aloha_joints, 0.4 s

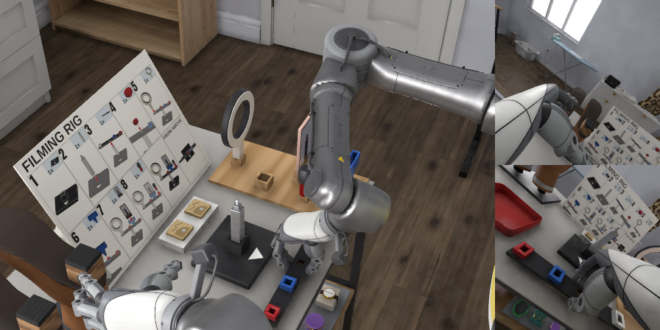R joints 91 30 -83 117 -122 99 -70, 476 -8 26, -1 -9 -100, 99 -11 0, 27, tips 15 29 134, 26 72 135, 7 72 135, -11 44 65. L joints 23 84 5 104 -91 51 -97, 618 348 330, 45 -78 -43, -83 -54 12, 104, tips 9 10 133, 25 -112 135, 6 -113 135, -11 -113 131. Torso joints 526. Base. Camera 249 893 1072, 26 -71 -65, -94 -34 0
[0.400, 1.466, 0.083, 1.808, -1.582, 0.892, -1.686, 1.00, 0.009, 0.010, 0.133, 0.025, -0.112, 0.135, 0.006, -0.113, 0.135, -0.011, -0.113, 0.131, 1.593, 0.519, -1.442, 2.047, -2.133, 1.727, -1.222, 0.26, 0.015, 0.029, 0.134, 0.026, 0.072, 0.135, 0.007, 0.072, 0.135, -0.011, 0.044, 0.065, 0.526, 0.000, 0.000, 0.000]

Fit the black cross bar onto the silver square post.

[0.400, 1.467, 0.083, 1.808, -1.581, 0.892, -1.686, 1.00, 0.009, 0.010, 0.133, 0.025, -0.112, 0.135, 0.006, -0.113, 0.135, -0.011, -0.113, 0.131, 1.698, 0.491, -1.466, 1.978, -1.982, 1.765, -1.065, 0.11, 0.017, 0.049, 0.128, 0.025, 0.061, 0.132, 0.007, 0.063, 0.132, -0.011, 0.045, 0.061, 0.526, 0.000, 0.000, 0.000]
